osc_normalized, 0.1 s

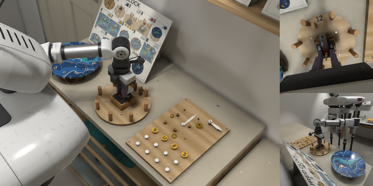R 610 151 61, 0 0 -100, 2 -100 0, 23. Base. Camera 17 -582 1020, 48 51 -72, 74 -67 2

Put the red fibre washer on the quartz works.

[0.000, 0.000, -0.018, 0.000, 0.000, 0.000, 0.78, 0.000, 0.000, 0.000]
